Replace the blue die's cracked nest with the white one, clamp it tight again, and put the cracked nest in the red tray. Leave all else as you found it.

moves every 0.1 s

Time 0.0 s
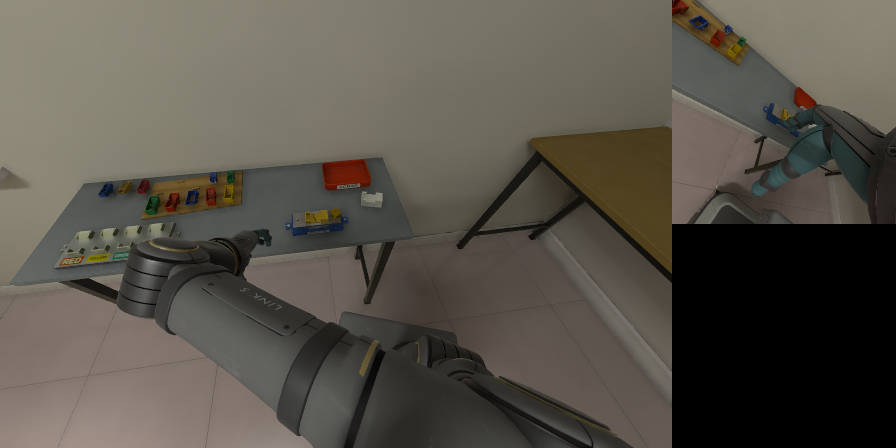C554 R460598299500600500519500598081t513490603i518589604m503590605e529547240

R501499501
Re501499503
Re504497508
hold
hold
hold
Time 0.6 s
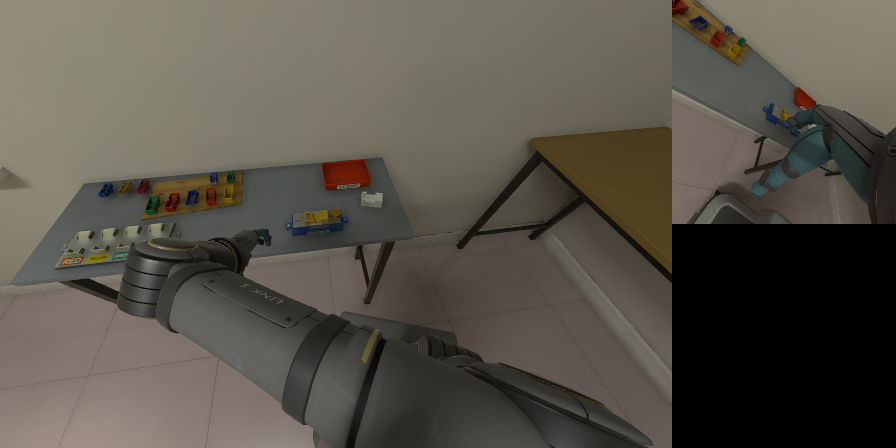C554 R460598299500600500519500598081t513490603i518589604m503590605e530547242

B500500502
B503501511
B508502527
R501500501 B513503545
B516503560
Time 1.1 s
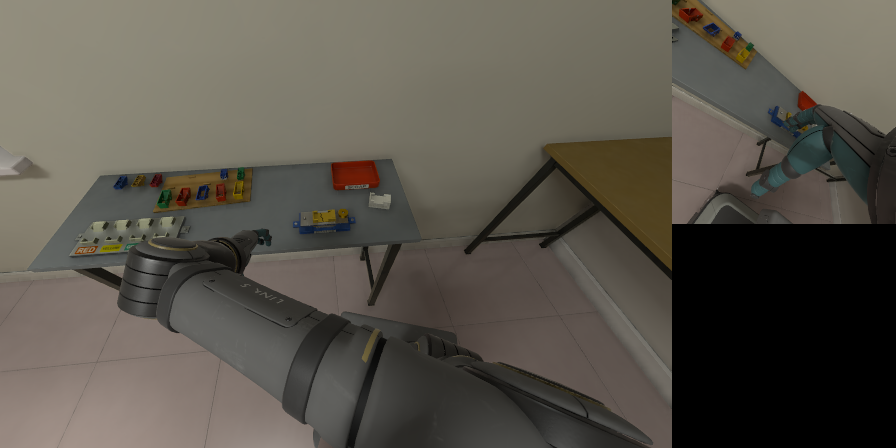C554 R460598299500600500519500598081t513490603i518589604m503590605e530547242

B518504568
B519505571
B519505566
B516504556
B511502540
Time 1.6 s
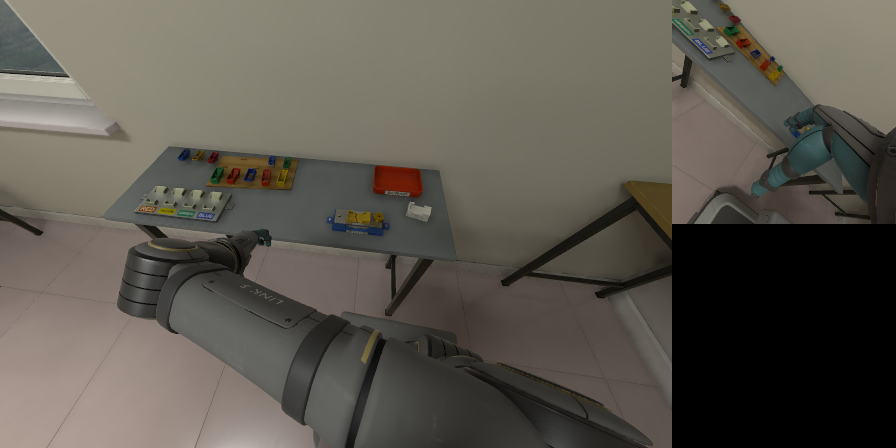C554 R460598299500600500519500598081t513490603i518589604m503590605e530547241

B505501522
hold
hold
hold
hold
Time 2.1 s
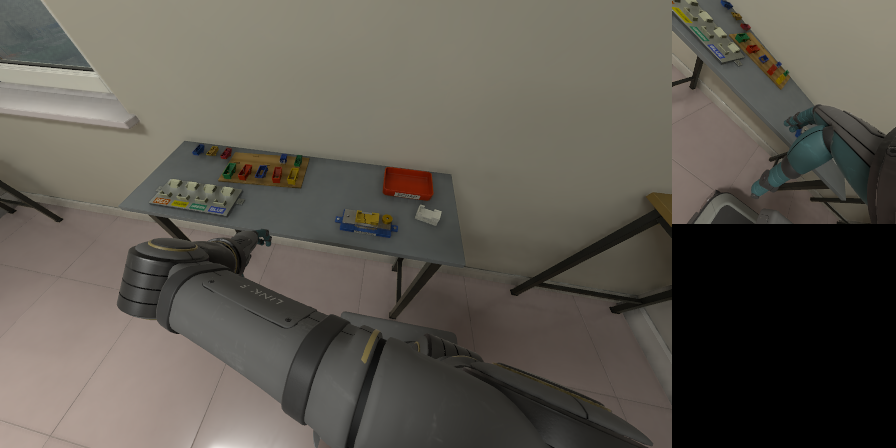C554 R460598299500600500519500598081t513490603i518589604m503590605e530547242

hold
hold
Ri501500500m501500500
Ri502500500
Rm502500500
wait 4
R506499504500501500500t500503501i500494501m500496500
R512499508500503500500t500509501i500488501m500491500
R524499516500507500500t500511501i500486501m500488500
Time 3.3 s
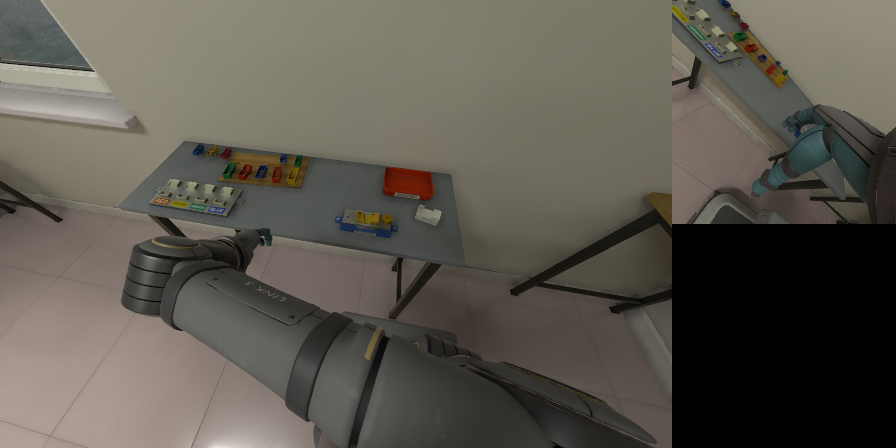C554 R461598300500600500520500598079t513493604i520582605m505586605e531546242

R534498523500510500500t500512500i500489500m500488500
R544498530500512500500t500511500i500496500m500488500
R549497534500514500500t500504500i500496500m500495500
R552498536500515500500t500505500i500496500m500495500
R553498536500515500500t500511500i500495500m500496500
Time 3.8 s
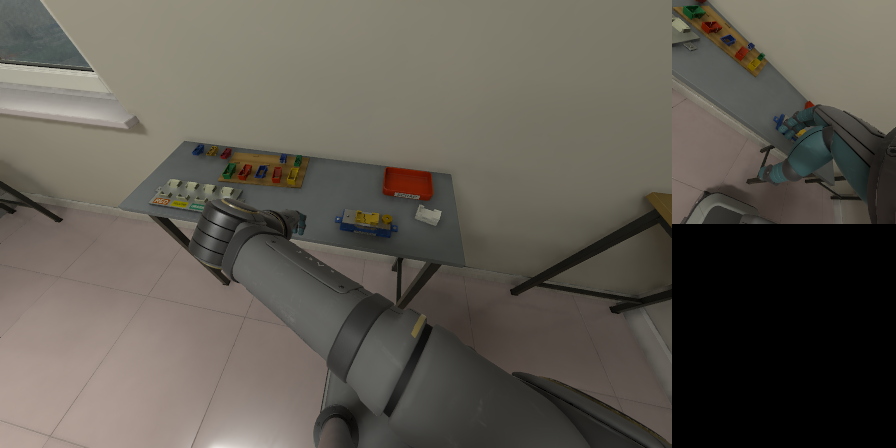C554 R479598312500600500537500593053t513506605i520571606m505572605e534546239

R554498536500515500500t500501500i500499500m500498500
R554498536500515500500t500508499i500495499m500495499
R553497536500516499500t500497500i500501500m500501500
R552497536500515499500t500498500m500501500
R553497536500515499500
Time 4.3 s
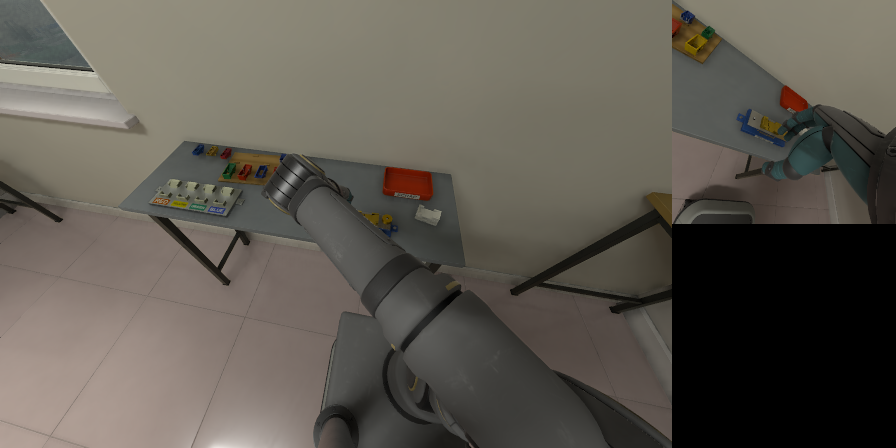C554 R501597328500600500557500582045t513511605i520569605m505569605e534546241

R553498536501515500500
R553498536501515500500
R553499536501515500500
R553498536500515500500
R552499535500515500500
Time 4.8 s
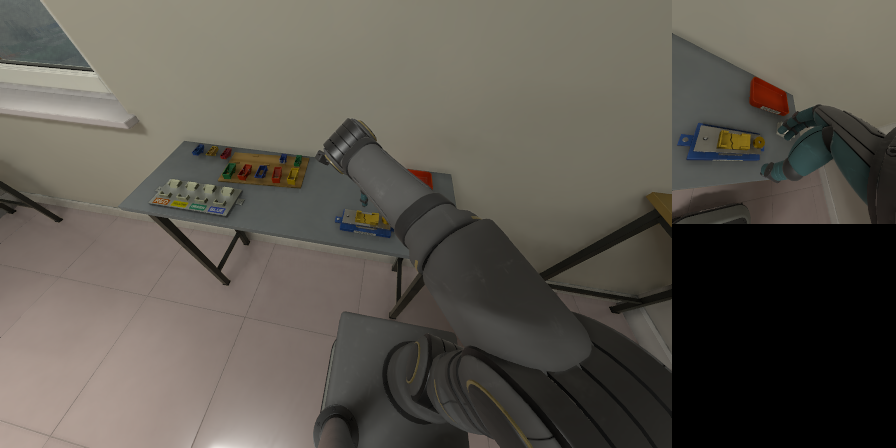C554 R524596343500600500574500567047t513510605i520570606m505569605e536544251

R547506532500514500500
R540513527500512499500
R526517518
R513516509501504500500
R504511503501501500500
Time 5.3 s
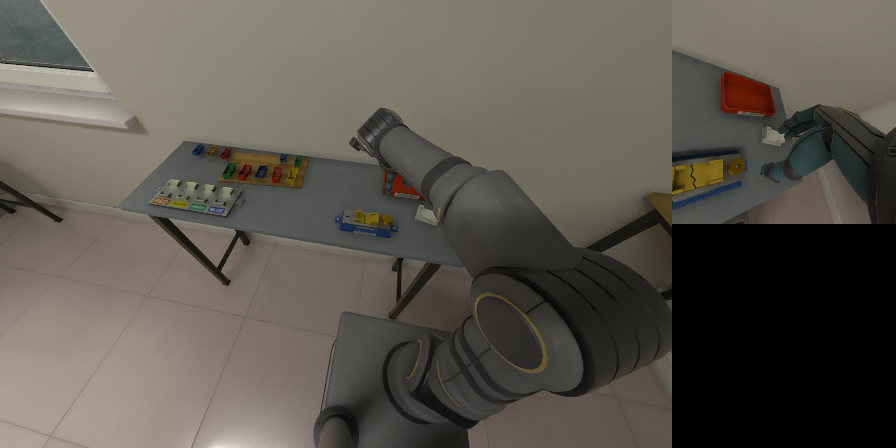C554 R539601353500600500584500555047t513510605i520570606m505569605e542544262

hold
hold
Rt500502500i500498500m500498500
Rt500507500i500497500m500497500
R501500500t500501500i500499500m500498500
Ri500499500
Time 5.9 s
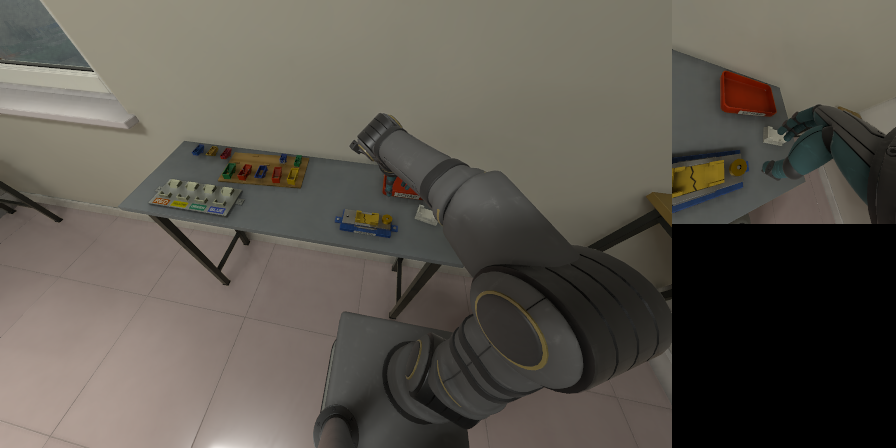C554 R539602354500600500584500554043t513512605i520568606m505567605e542544263

Rt500498500
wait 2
R500504500
R500511500
R499523499
R499533498500501500500
R498540497
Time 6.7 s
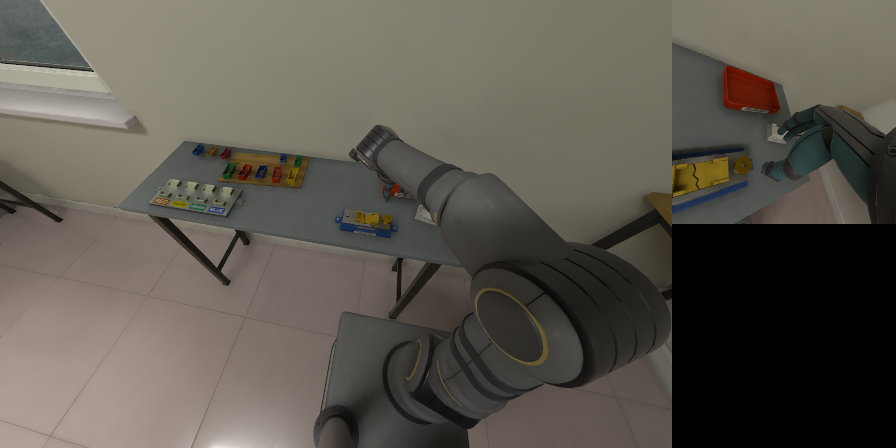C554 R539609353500600500584500554043t513511605i520567606m505567605e542544264

R498540497
R499532498
R499522499
R500511499
hold
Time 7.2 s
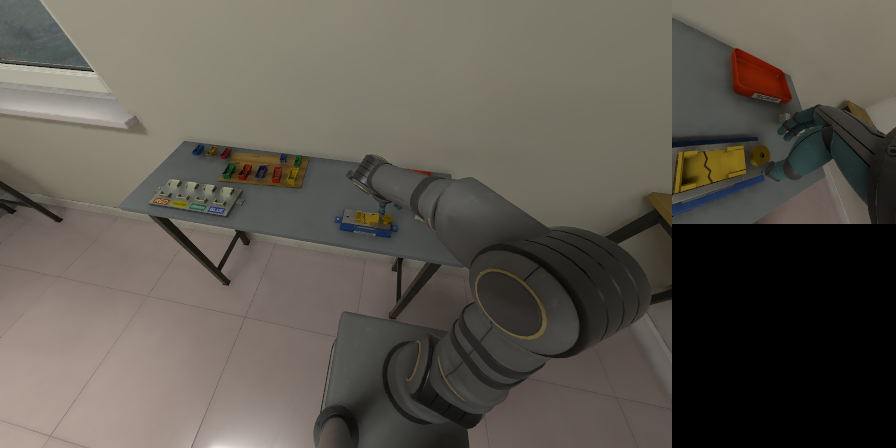C554 R538622352500600500584500554043t513511605i520567606m505567605e544545268

hold
Rt500501500
Rt500507499i500496499m500497499
Rt500502500i500498500m500498500
Rt501509499i500495500m500496500
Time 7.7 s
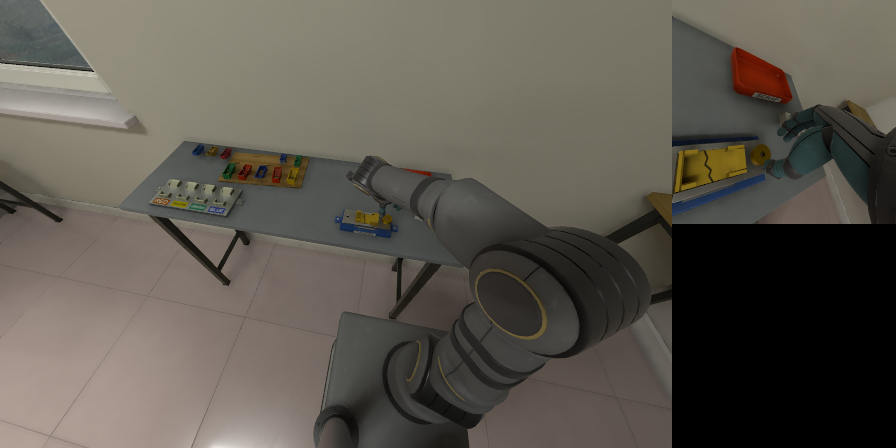C554 R538622352500600500584500554037t513515604i520565605m505565605e544545268

Rt500498500i500501500m500500501
Rm500501500
hold
hold
R501506501i500499500
R500512501
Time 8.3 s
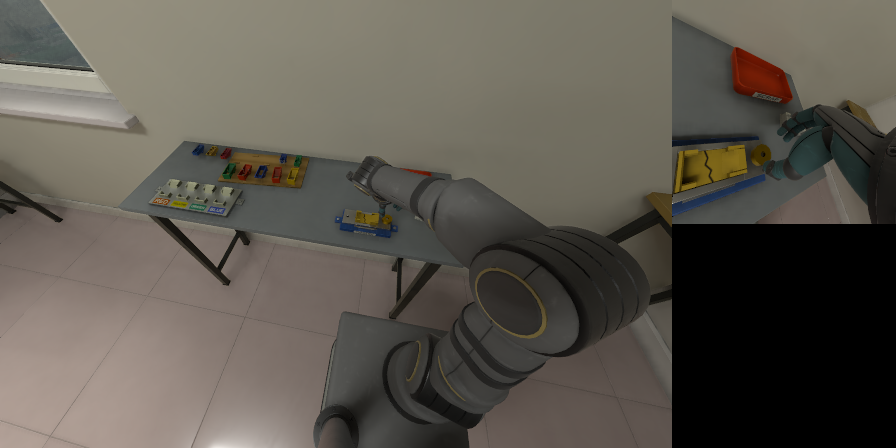C554 R538623352500600500584500553039t513514604i520565605m505566605e544545268

R500519501
R500521500
R501520500
R501516500
R501510500
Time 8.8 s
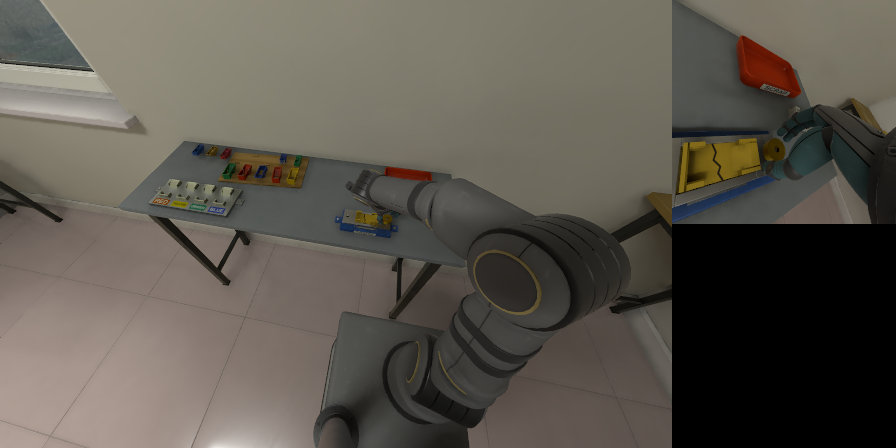C554 R538631352500600500584500554039t513513604i520565605m505566605e546546272

hold
hold
Rt500503500i500498500m500498500
Rt500505500i500496500m500495500
Ri500496500
Rt500504500i500496500m500495500
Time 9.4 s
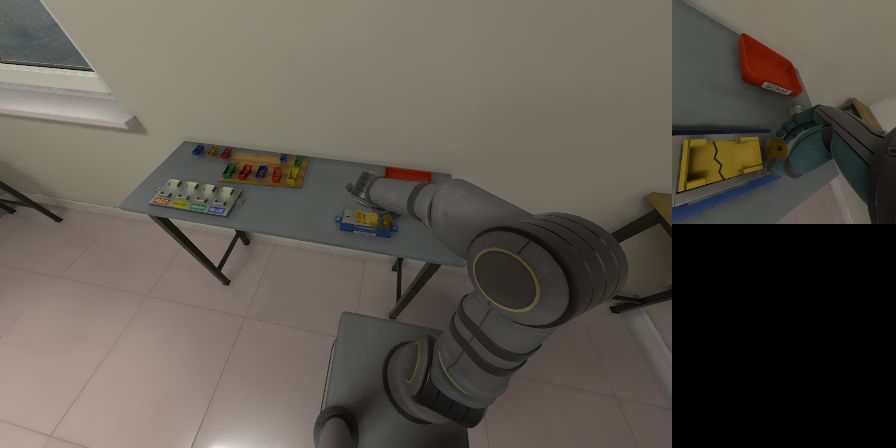C554 R538631352500600500584500554031t513518604i520561605m505561605e546547273

Rt500504500i500496500m500495500
Ri500496500m500495500
Rt500499500i500496500m500495500
Ri500496500m500500501
Rt500505499i500499499m500498499
Rt501515497i500495499m500494498
Rt502521494i499492497m500491496
Ri499491498
R501499501500499500500t502520494i499490497m499490496
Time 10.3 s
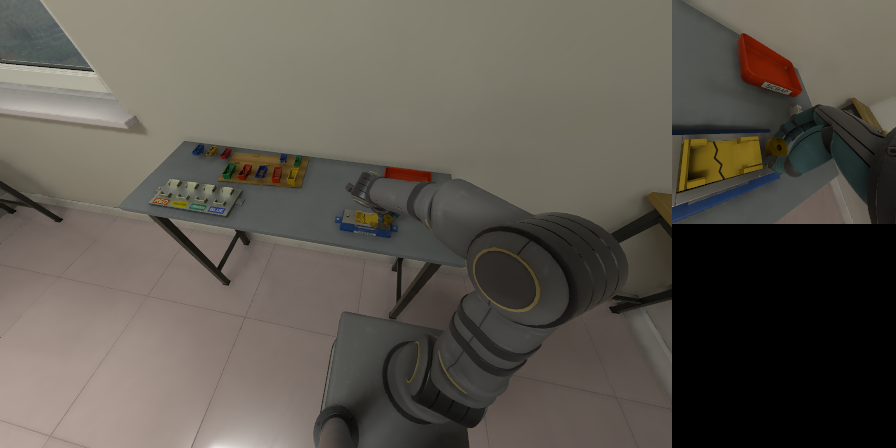C554 R538631352500600500584500554023t513521604i520556605m506556605e546547273

R501499501500490500500
R501499501500480500500t502520494
R501499500500470500500t502522493i498490497m500490496
R501499500500466500500
R501499500500462500500t501520494i498491498
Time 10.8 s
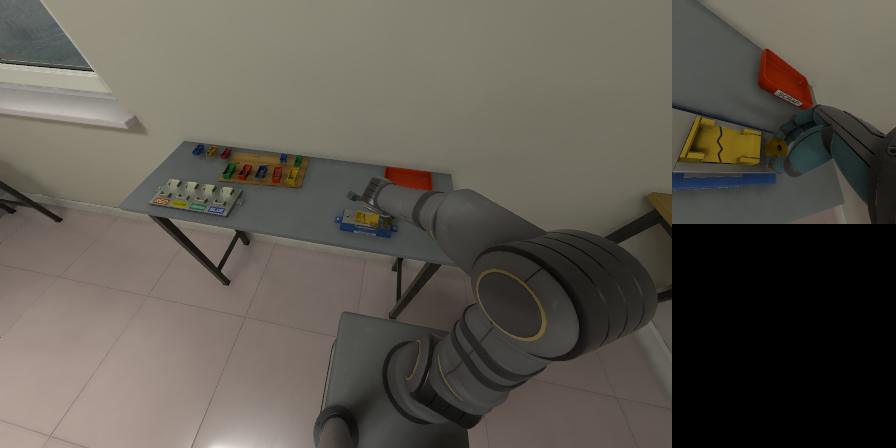C554 R538631352500600500565500576022t513521604i520556605m505556605e544545266

R500500500499461501500t501518495i499492498m500492497
R500500500499461501500t500516496i499492498m500493498
R500500500500463500500t501518495i499491497m500491497
R501499500501465500500t501519494i499490497m500490496
R501500500501468500500
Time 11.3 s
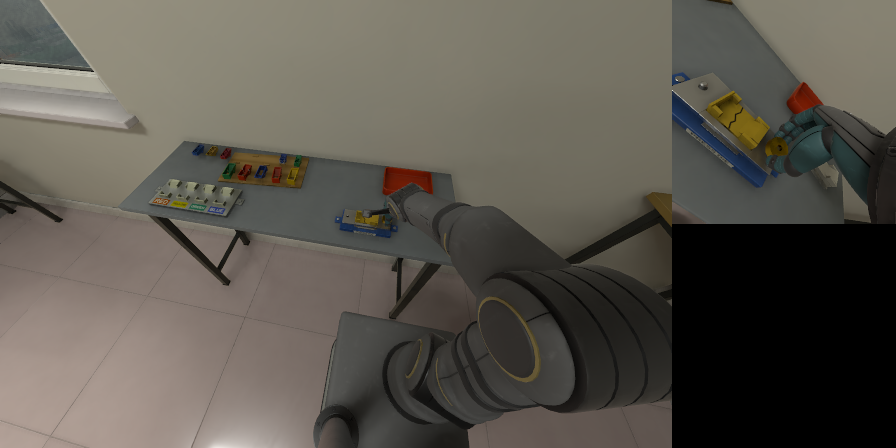C554 R538631352500600500514500599022t513521604i520556605m506556605e541544259

R501500500500469500500t501515496i499492498m499491497
R501500500500469500500t501518495i498491498
R500499501500472500500t501520494i498490497m499489496
R500499501500481500500t501522493i498488496
hold
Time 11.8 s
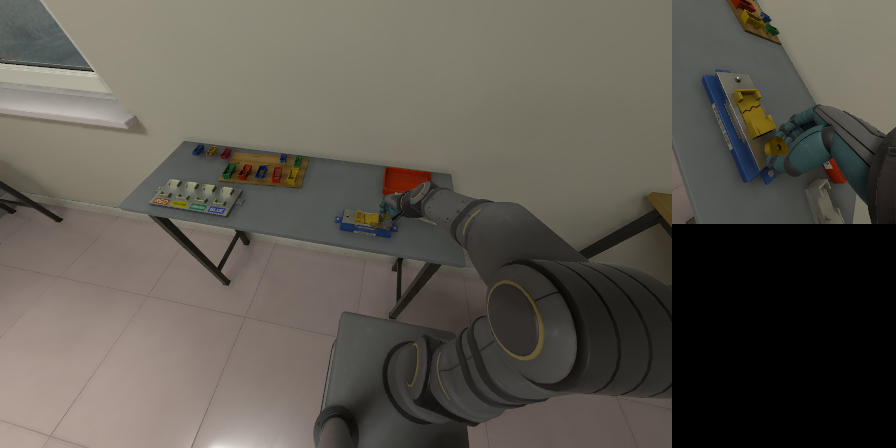C554 R538631352500600500473500596022t513521604i520556605m505555605e544544261

R500500500500497500500t501521493i498489497
Rt501515496i499492498m500494498
hold
hold
Rt500510498i499495499m500495499
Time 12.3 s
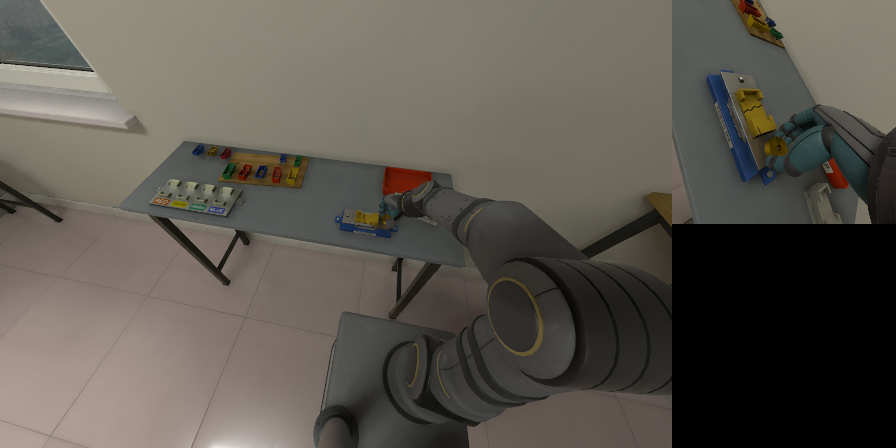C554 R538631352500600500471500596023t513521604i520556605m505555605e544544261

Rt500502500i500499500m500499500
Rt500499500i500501500m500501500
Rt500499500i500501500
Rt500499500i500502500m500502500
Rt500498500i500503500m500502500
Rt500494500i500506500m500508500
Rt500495500
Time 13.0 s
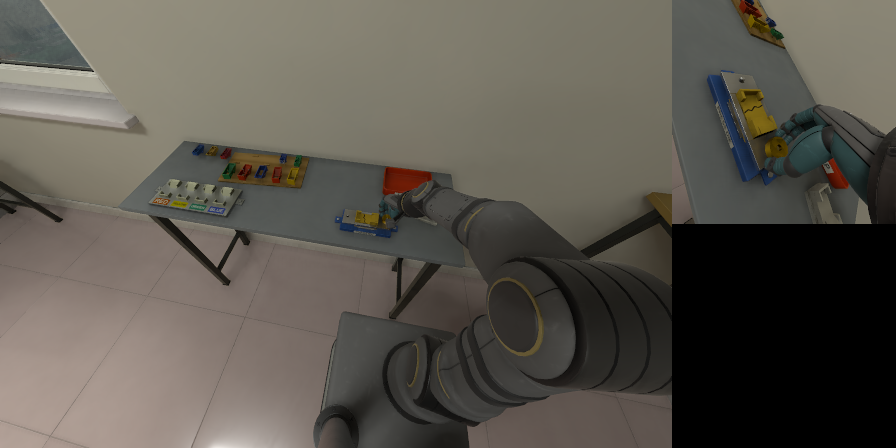C554 R538631352500600500471500596031t513517605i520561606m505560606e544544261

Rt500497500m500505500
hold
R500498502t500498500i500503500m500502500
R499496506t500496500i500504500m500504500
R500495510i500504500
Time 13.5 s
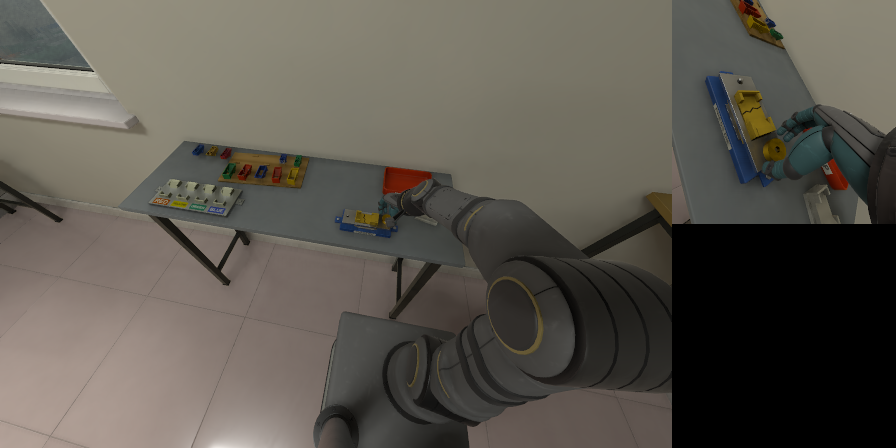C554 R538631353500600500471500596043t512512605i520567606m505567606e544544261

R506496515
R511498519
R508499524
R498500525
R485500519t500504500
